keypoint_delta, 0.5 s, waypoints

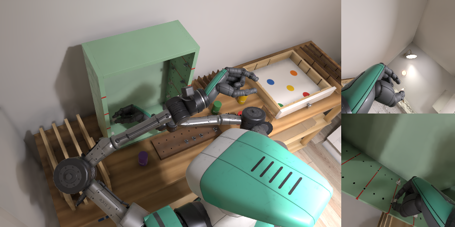R -122 919 608, -89 -4 -46, -46 6 88, 1, tips 15 35 125, 16 59 126, 7 44 69, -10 41 61, -22 40 55. L 285 551 504, 97 -11 -20, -16 30 -94, 9, tips 15 -30 124, 15 -65 125, 7 -43 74, -10 -40 66, -22 -39 59. Base. Camera 1126, 8 81 57, 99 -10 0

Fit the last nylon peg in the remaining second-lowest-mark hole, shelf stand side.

R496496496497507505501506498t500504498i500495499m500500500r500499500l500500500 L500500499500502497501499505t500500500i500500500m500500500r500500500l500500500 B500500500
